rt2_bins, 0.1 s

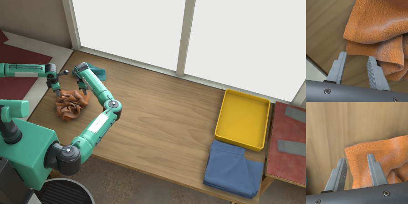R 682 4 51, -1 0 -100, -98 -21 1, 36. L 603 173 53, 0 0 -100, -72 -69 0, 36. Base. Camera -461 -802 1780, 57 17 -81, 33 -94 3

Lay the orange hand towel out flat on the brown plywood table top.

0 128 128 125 128 128 128 172 128 128 125 128 128 127 171 128 128 128
